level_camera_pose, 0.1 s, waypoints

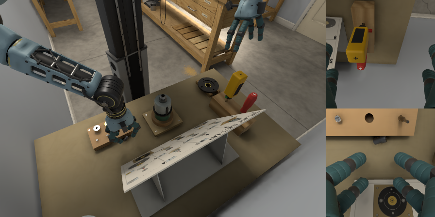R -130 539 285, 2 100 -3, 87 0 50, 33, tips 19 -25 131, 19 24 131, -19 25 131, -19 -25 131. L 301 320 549, 17 95 -25, 83 0 55, 112, tips 19 66 131, 19 -66 131, -19 -66 131, -19 66 131. Base. Camera 1442, 2 80 60, 100 -2 0
R468635321502600497587500550033t500500500i500500500m500500500r500500500 L575580387517595475583500555112t500500500i500500500m500500500r500500500 B500500500

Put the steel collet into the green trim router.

R468643322502600498578500562033t500500499i500501500 L575580387517595474583501556112
